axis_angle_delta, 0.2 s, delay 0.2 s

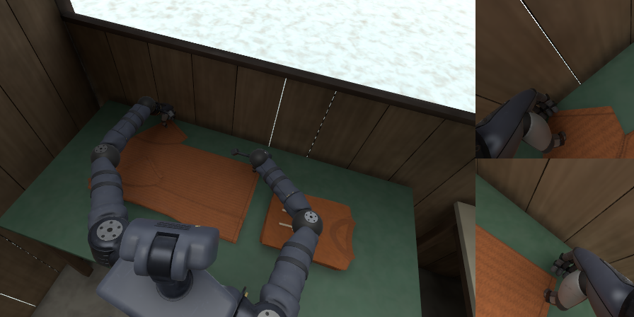R 685 42 37, 0 0 -100, 99 16 0, 33, tips 15 22 124, 21 71 125, 4 71 125, -13 72 122, -28 74 109. L 703 528 51, 2 0 -100, -100 -9 -2, 39, tips 15 -20 124, 21 -74 125, 4 -74 125, -13 -75 121, -28 -77 109. Base. Camera -48 -152 1078, 56 22 -80, 45 -89 7

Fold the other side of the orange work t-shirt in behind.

right position: 0.0 0.0 0.0; gripper: 3.3; thumb: 0.0 0.0 0.0; index: 0.0 0.0 0.0; middle: 0.0 0.0 0.0; ring: 0.0 0.0 0.0; little: 0.0 0.0 0.0
left position: 1.2 0.2 -1.4; rotation: 0.49 -0.45 0.75 1.0; gripper: 3.9; thumb: 0.0 0.0 0.0; index: 0.0 0.0 0.0; middle: 0.0 0.0 0.0; ring: 0.0 0.0 0.0; little: 0.0 0.0 0.0
base: 0.0 0.0 0.0
